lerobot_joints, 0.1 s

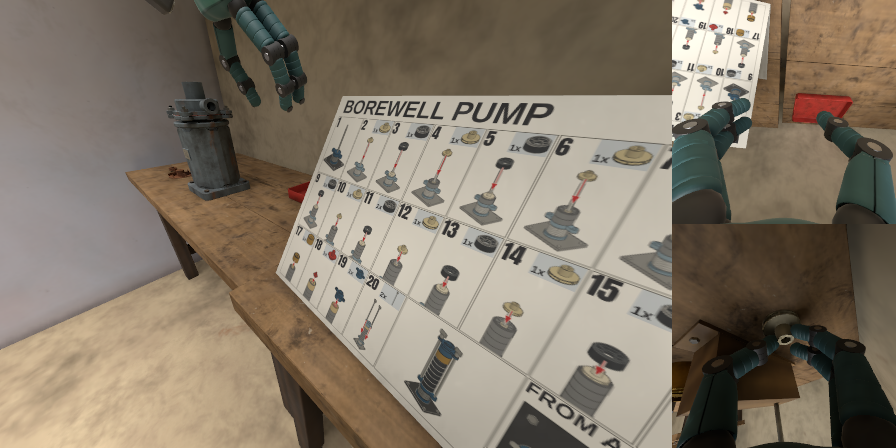R joints 81 56 -68 32 66 -86 54, 544 -580 28, -27 -41 -87, 58 -79 19, 11, tips 0 -14 142, 12 15 145, -12 14 144. L joints 85 86 -46 123 88 -78 -52, 495 238 266, 35 -16 -92, 38 93 -2, 73, tips 0 46 145, 12 -44 146, -12 -45 146. Torso joints 410. Base. Head 19 30. Camera 185 30 265, 82 29 -49, 33 -94 0
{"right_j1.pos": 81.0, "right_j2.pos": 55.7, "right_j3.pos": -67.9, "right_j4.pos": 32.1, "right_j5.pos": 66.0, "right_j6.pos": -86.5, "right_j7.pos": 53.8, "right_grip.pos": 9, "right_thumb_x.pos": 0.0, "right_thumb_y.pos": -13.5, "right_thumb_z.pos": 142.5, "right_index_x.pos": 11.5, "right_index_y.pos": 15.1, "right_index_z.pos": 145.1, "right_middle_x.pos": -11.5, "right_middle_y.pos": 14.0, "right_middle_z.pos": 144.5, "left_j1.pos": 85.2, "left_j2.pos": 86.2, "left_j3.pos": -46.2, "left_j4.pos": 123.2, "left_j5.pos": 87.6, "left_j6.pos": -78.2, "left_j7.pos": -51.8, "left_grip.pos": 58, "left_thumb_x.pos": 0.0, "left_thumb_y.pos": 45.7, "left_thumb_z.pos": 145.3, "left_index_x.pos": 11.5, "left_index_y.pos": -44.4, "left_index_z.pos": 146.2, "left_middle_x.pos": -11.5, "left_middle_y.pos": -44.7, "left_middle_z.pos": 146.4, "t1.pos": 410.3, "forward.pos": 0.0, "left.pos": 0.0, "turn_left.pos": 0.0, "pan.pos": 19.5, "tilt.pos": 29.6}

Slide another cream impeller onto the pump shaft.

{"right_j1.pos": 80.9, "right_j2.pos": 55.8, "right_j3.pos": -67.9, "right_j4.pos": 32.4, "right_j5.pos": 66.0, "right_j6.pos": -86.4, "right_j7.pos": 53.9, "right_grip.pos": 18, "right_thumb_x.pos": 0.0, "right_thumb_y.pos": -22.4, "right_thumb_z.pos": 146.1, "right_index_x.pos": 11.5, "right_index_y.pos": 20.9, "right_index_z.pos": 147.2, "right_middle_x.pos": -11.5, "right_middle_y.pos": 19.8, "right_middle_z.pos": 147.0, "left_j1.pos": 85.1, "left_j2.pos": 86.2, "left_j3.pos": -46.2, "left_j4.pos": 123.2, "left_j5.pos": 87.5, "left_j6.pos": -78.2, "left_j7.pos": -51.8, "left_grip.pos": 58, "left_thumb_x.pos": 0.0, "left_thumb_y.pos": 45.8, "left_thumb_z.pos": 145.2, "left_index_x.pos": 11.5, "left_index_y.pos": -44.4, "left_index_z.pos": 146.1, "left_middle_x.pos": -11.5, "left_middle_y.pos": -44.4, "left_middle_z.pos": 146.4, "t1.pos": 410.3, "forward.pos": 0.0, "left.pos": -0.2, "turn_left.pos": 0.0, "pan.pos": 19.3, "tilt.pos": 29.6}
